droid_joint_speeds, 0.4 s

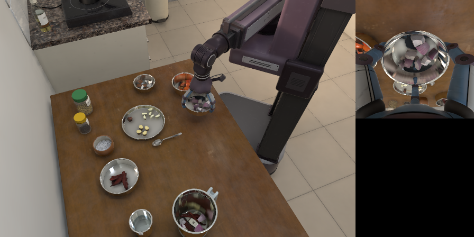R joints -72 2 27 0 -90 -28, 194 448 859, 0 0 -100, -17 99 0, 115, tips 0 -64 147, 55 32 147, -58 36 147. Torso joints 625. Camera -46 1189 1756, 26 -55 -80, -91 -41 -1

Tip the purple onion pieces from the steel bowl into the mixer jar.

[0.00, -0.001, -0.001, 0.00, 0.00, 0.00, 0.30, 0.000, 0.000, 0.000, -0.001, 0.002, 0.000, 0.003, 0.003, 0.000, 0.100]
